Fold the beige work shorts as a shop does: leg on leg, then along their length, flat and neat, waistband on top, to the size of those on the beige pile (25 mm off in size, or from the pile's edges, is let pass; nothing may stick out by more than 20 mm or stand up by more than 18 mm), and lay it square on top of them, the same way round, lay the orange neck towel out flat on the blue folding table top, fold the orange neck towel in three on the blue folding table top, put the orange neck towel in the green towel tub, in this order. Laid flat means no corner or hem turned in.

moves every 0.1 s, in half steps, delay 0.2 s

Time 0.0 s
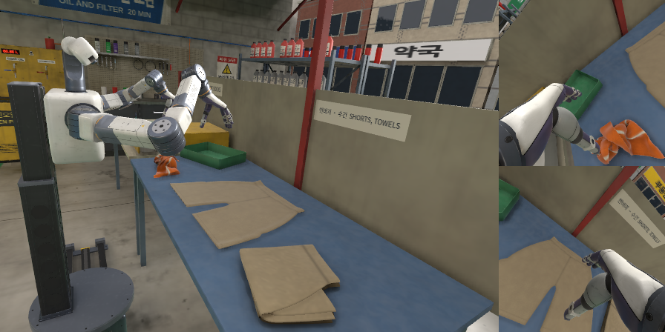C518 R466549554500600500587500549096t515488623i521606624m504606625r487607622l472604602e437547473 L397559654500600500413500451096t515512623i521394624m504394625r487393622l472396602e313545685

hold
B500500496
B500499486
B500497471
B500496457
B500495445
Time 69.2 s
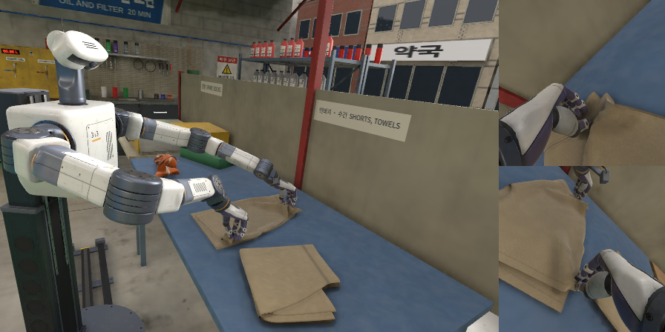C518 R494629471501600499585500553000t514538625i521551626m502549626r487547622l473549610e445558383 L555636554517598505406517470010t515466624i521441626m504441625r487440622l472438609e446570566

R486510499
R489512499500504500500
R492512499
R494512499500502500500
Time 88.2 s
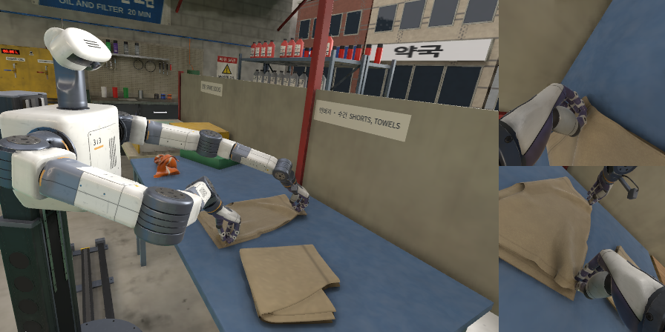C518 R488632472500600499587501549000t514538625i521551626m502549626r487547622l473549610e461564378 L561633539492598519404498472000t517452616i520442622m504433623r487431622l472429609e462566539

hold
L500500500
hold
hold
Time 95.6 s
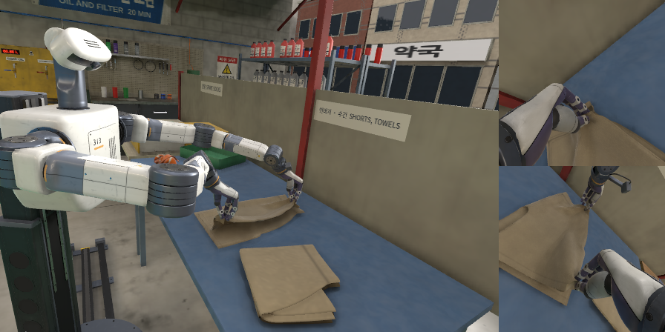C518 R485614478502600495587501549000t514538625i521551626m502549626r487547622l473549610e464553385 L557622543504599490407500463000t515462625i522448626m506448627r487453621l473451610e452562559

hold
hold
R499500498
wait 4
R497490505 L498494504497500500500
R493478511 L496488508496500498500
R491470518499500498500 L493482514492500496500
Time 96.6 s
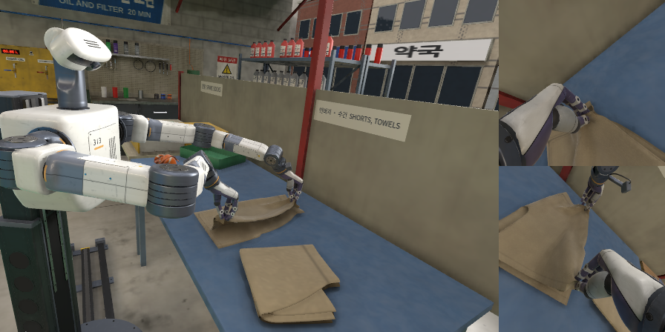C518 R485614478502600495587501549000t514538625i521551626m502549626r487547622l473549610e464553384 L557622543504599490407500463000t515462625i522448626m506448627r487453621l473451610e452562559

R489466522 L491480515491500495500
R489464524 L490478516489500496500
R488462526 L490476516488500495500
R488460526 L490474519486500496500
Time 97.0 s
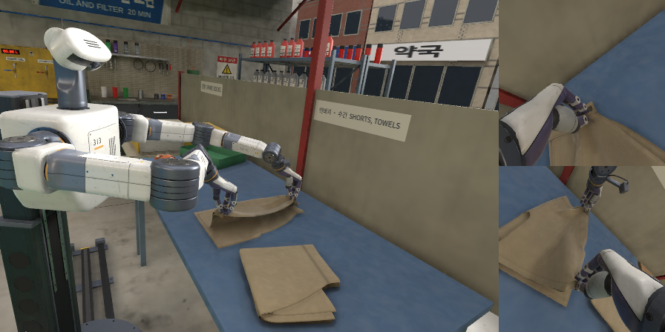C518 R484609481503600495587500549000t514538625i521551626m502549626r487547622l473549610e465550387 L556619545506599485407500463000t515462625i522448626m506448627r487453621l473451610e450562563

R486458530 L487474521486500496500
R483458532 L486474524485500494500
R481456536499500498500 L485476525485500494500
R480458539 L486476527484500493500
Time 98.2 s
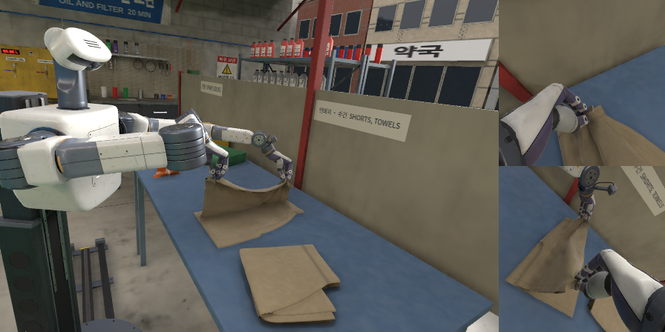C518 R473585502503600495587500549000t514538625i521551626m502549626r487547622l473549610e464536410 L548605558517589457407500463000t515462625i522448626m506448627r487453621l473451610e435561578

R477474542e483464540 L483484530489500496500
R479476541e485476538 L484488528489500496500
R479478541501498502500e482472538 L486488527490500498500
R481482536e480464532 L485490525490500498500
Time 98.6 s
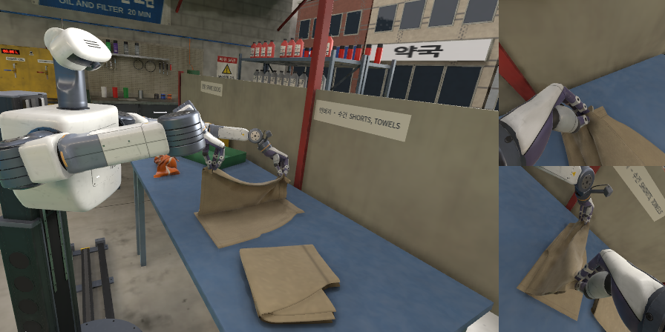C518 R469580510502600496587500549000t514538625i521551626m502549626r487547622l473549610e461530418 L545602563519585451407500463000t515462625i522448626m506448627r487453621l473451610e430561582

R483484532501500502500e480466529 L486490524492500496500
R484484528e486484527 L487492521492500496500
R485488525 L491494518
R491494515 L493498511497500500500
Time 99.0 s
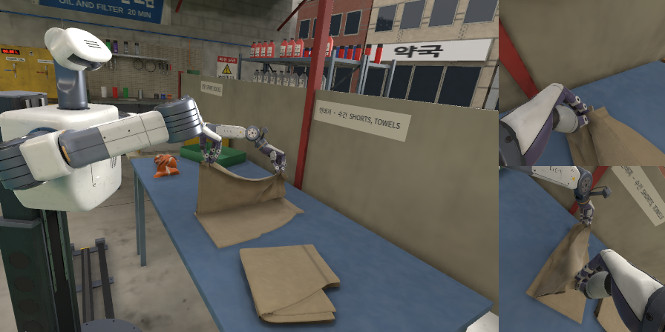C518 R465576518502600496587501549000t514538625i521551626m502549626r487547622l473549610e457524425 L542599569522581445407500463000t515462625i522448626m506448627r487453621l473451610e426562584

R497498505
R502498499502500499500
L502498499
hold
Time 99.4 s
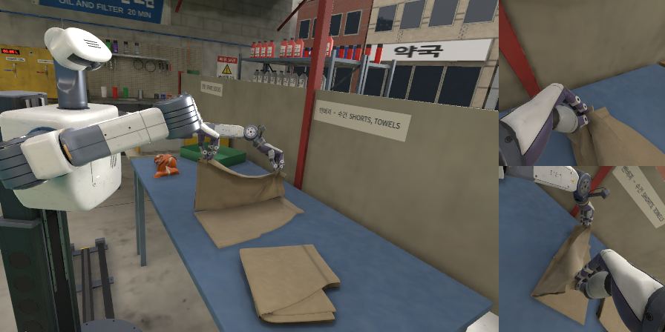C518 R463574522501600496587501549000t514538625i521551626m502549626r487547622l473549610e456524428 L541598572522579443407500463000t515462625i522448626m506448627r487453621l473451610e425562585

hold
hold
hold
hold
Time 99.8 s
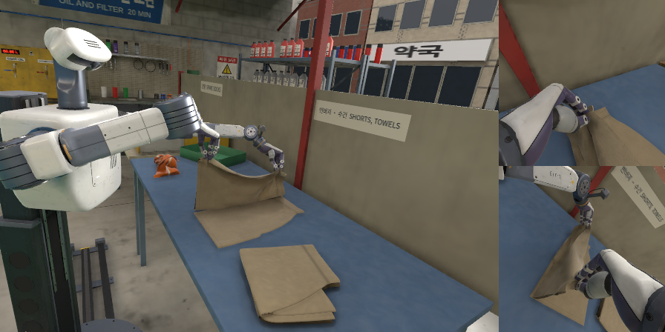C518 R463574522502600497587500549000t514538625i521551626m502549626r487547622l473549610e456524428 L541598571522579443407500463000t515462625i522448626m506448627r487453621l473451610e425562585

hold
hold
hold
hold
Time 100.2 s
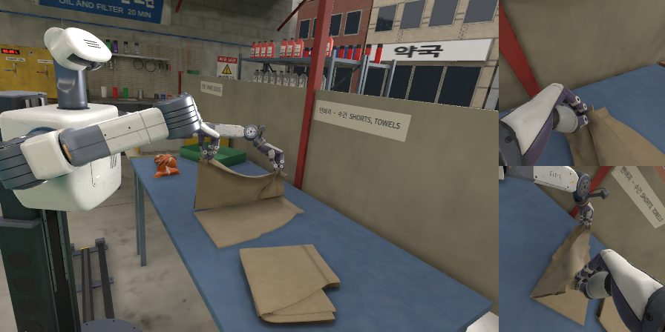C518 R463574522502600497587500549000t514538625i521551626m502549626r487547622l473549610e456524428 L541598571522579443407500463000t515462625i522448626m506448627r487453621l473451610e425562585

hold
hold
hold
hold
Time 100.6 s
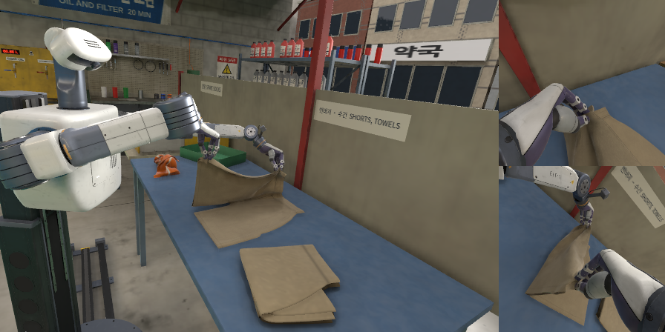C518 R463574522502600497587500549000t514538625i521551626m502549626r487547622l473549610e456524428 L541598571522579443407500463000t515462625i522448626m506448627r487453621l473451610e425562585

hold
hold
hold
hold
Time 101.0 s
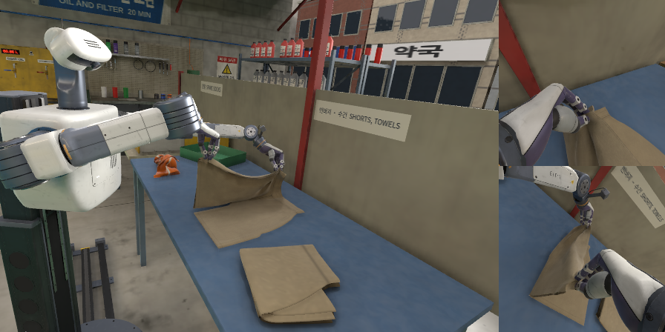C518 R463574522502600497587500549000t514538625i521551626m502549626r487547622l473549610e456524428 L541598571522579443407500463000t515462625i522448626m506448627r487453621l473451610e425562585

hold
hold
hold
hold
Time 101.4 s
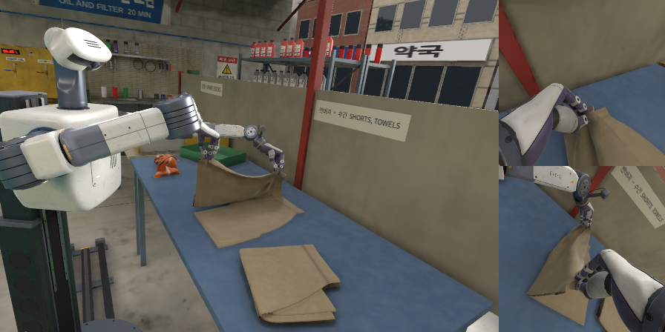C518 R463574522502600497587500549000t514538625i521551626m502549626r487547622l473549610e456524428 L541598571522579443407500463000t515462625i522448626m506448627r487453621l473451610e425562585

hold
hold
hold
hold
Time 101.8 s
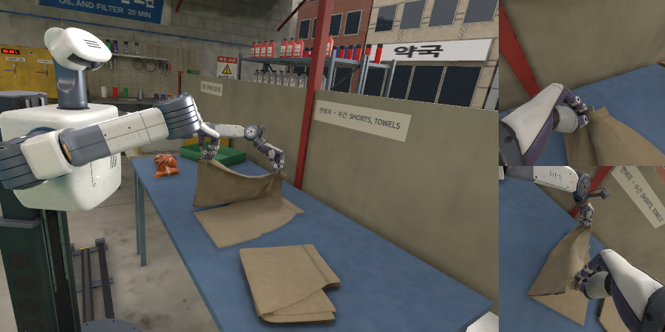C518 R463574522502600497587500549000t514538625i521551626m502549626r487547622l473549610e456524428 L541598571522579443407500463000t515462625i522448626m506448627r487453621l473451610e425562585

hold
hold
hold
hold
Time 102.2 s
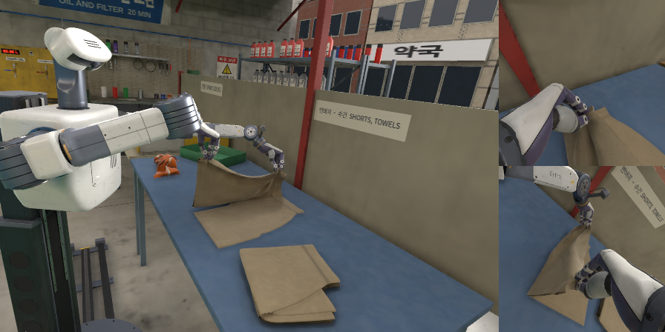C518 R463574522502600497587500549000t514538625i521551626m502549626r487547622l473549610e456524428 L541598571522579443407500463000t515462625i522448626m506448627r487453621l473451610e425562585

hold
hold
hold
hold
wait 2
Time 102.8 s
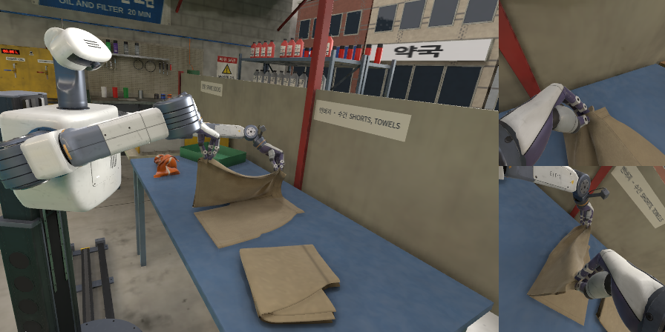C518 R463574522502600497587500549000t514538625i521551626m502549626r487547622l473549610e456524428 L541598571522579443407500463000t515462625i522448626m506448627r487453621l473451610e425562585

R500506500 L500502497
R499512498 L502504496
R499516498 L502508496503500500500
R500516497 L503508495504500502500
R503518495 L504508492504500502500
R504520492 L504508492504500502500
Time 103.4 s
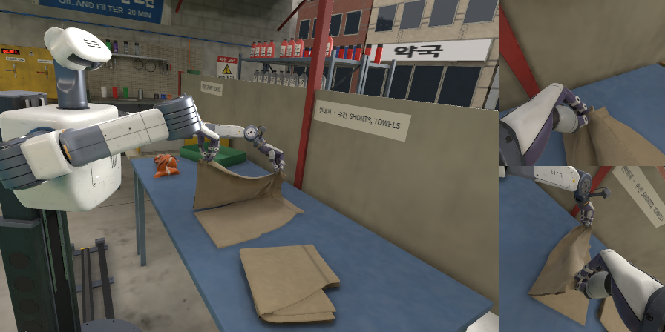C518 R463576521502600497587500549000t514538625i521551626m502549626r487547622l473549610e456524428 L541599571522579443407500463000t515462625i522448626m506448627r487453621l473451610e425562585

R504520492 L505510491507500502500
R505520491 L505510488508500504500
R509520485 L507510484510500502500
R512520477 L509512482510500502500
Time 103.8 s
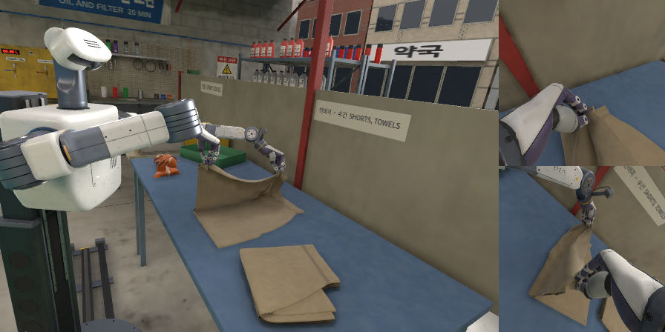C518 R464580520502600497587500549000t514538625i521551626m502549626r487547622l473549610e457526427 L542601569521581446407500463000t515462625i522448626m506448627r487453621l473451610e426562584

R516518469 L510514481511500504500
R521520465498500501500 L512514477512500505500
R524522460497500500500 L514516476512500505500
R524524457e517526458 L514518473512500505500
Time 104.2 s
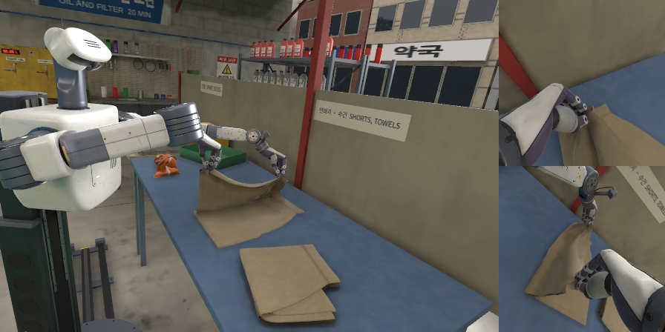C518 R466584516502600497587500549000t514538625i521551626m502549626r487547622l473549610e459528423 L544604566519585452407500463000t515462625i522448626m506448627r487453621l473451610e429562583

R524526454e520544452 L512518474512500505500
R524530454e517542455 L514520473514500504500
R526534456e514540455 L516522472515502506500
R526538456e513550453 L514522470516502507500
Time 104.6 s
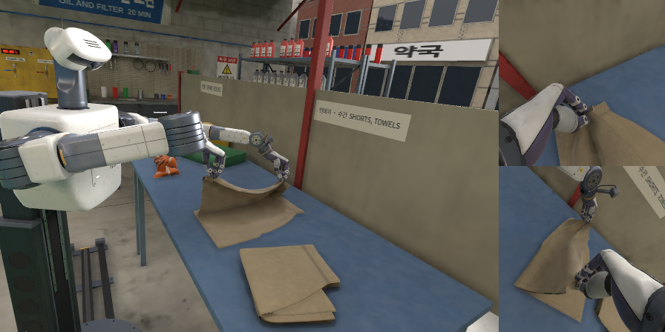C518 R471588508502600496587500549000t513538625i521551626m502549626r487547622l473549610e462533415 L546607562516590459407500463000t515462625i522448626m506448627r487453621l473451610e433561580

R526544453e510550453 L516522472516502507500
R526548450e508544450 L516526472518500506500
R525550451 L516528472517500504500
R524550454 L514528470518502506500
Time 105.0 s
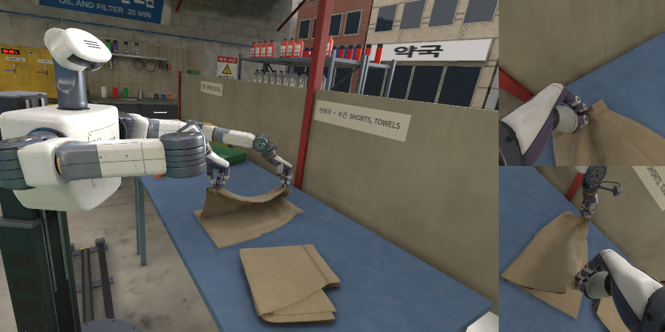C518 R476596499502600496587500549000t513538625i521551626m502549626r487547622l473549610e465542405 L549612556511594469407500464000t515462625i522448626m506448627r487453621l473451610e438562575

R523552458 L513530471518502506500
R524552457 L516528472519502508500
R521552459 L515528475519502508500
R521552462 L515528475519500508500
